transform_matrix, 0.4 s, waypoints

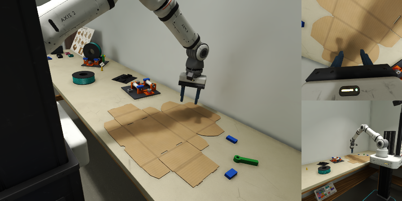R -50 -633 914, 1 0 -100, 82 57 1, 53. Base. Camera -512 -5 1294, 67 -58 -46, -63 -77 5
matrix: -0.566 0.824 0.010 -0.050 0.824 0.566 -0.001 -0.633 -0.007 0.008 -1.000 0.914; gripper: 0.053
base: 0.000 0.000 0.000

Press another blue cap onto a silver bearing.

matrix: -0.160 0.987 0.009 -0.218 0.987 0.160 -0.001 -0.651 -0.002 0.009 -1.000 0.901
